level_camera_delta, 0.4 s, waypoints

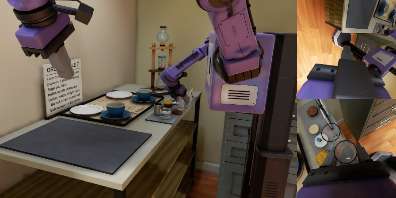R 201 403 1452, 43 77 48, 75 0 -66, 57. L -172 96 554, 15 85 51, 35 -53 77, 0. Base. Camera 464, 1 26 96, 100 -2 0

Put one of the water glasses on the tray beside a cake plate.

R500460500500499500494 L500500500500500500501 B500500500
